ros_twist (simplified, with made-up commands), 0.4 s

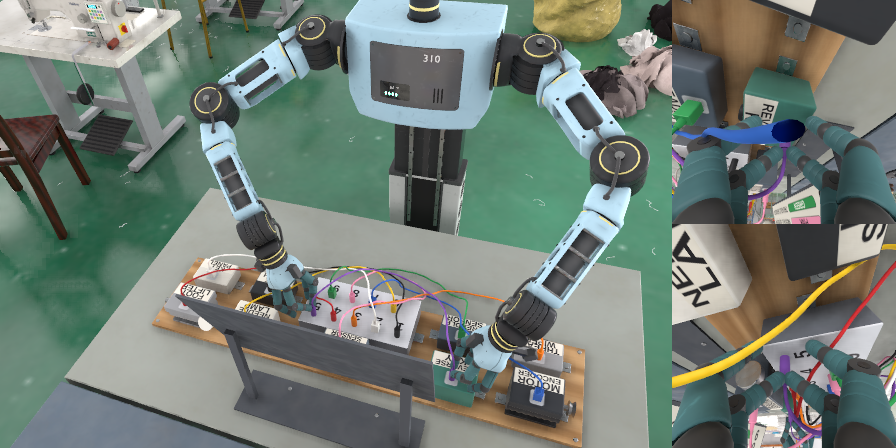R 466 -161 91, 10 43 -89, -97 26 1, 43, tips 18 -29 131, 19 30 131, -19 8 128, -19 -6 127. L 534 214 100, 10 -42 -90, 97 26 -1, 44, tips 19 30 131, 19 -30 131, -19 -8 129, -19 10 130. Base. Camera 1119 225 1085, -65 -29 -70, -33 94 -7

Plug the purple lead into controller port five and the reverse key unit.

right_twist: {linear: {x: 0.002, y: 0.000, z: 0.026}, angular: {x: 0.00, y: 0.00, z: 0.00}}
right_gripper: {position: 0.043}
right_thumb: {thumb_x: 0.000, thumb_y: 0.000, thumb_z: 0.000}
right_index: {index_x: 0.000, index_y: 0.000, index_z: 0.000}
right_middle: {middle_x: 0.000, middle_y: 0.000, middle_z: 0.000}
right_ring: {ring_x: 0.000, ring_y: 0.000, ring_z: 0.000}
left_twist: {linear: {x: 0.002, y: -0.001, z: -0.001}, angular: {x: 0.00, y: 0.00, z: 0.00}}
left_gripper: {position: 0.044}
left_thumb: {thumb_x: 0.000, thumb_y: 0.000, thumb_z: 0.000}
left_index: {index_x: 0.000, index_y: 0.000, index_z: 0.000}
left_middle: {middle_x: 0.000, middle_y: 0.000, middle_z: 0.000}
left_ring: {ring_x: 0.000, ring_y: 0.000, ring_z: 0.000}
cmd_vel: {linear: {x: 0.000, y: 0.000}, angular: {z: 0.000}}
